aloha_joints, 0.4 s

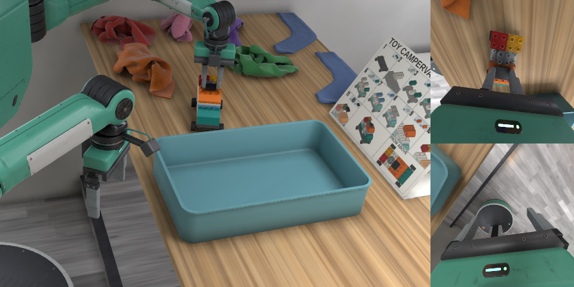R joints 104 48 -88 115 -76 97 -113, 505 -204 226, 0 0 -100, 0 -100 0, 110. L joints 92 75 -90 104 -89 92 -44, 529 467 122, 0 0 -100, 96 29 0, 31. Torso joints 574. Base. Camera 891 -1080 1025, -17 80 -57, 96 27 10
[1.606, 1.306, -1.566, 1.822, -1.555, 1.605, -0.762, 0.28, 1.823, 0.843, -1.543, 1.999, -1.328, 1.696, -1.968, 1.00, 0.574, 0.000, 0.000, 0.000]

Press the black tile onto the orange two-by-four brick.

[1.602, 1.312, -1.567, 1.832, -1.557, 1.601, -0.758, 0.19, 1.823, 0.843, -1.543, 1.999, -1.328, 1.696, -1.968, 1.00, 0.574, 0.000, 0.000, 0.000]
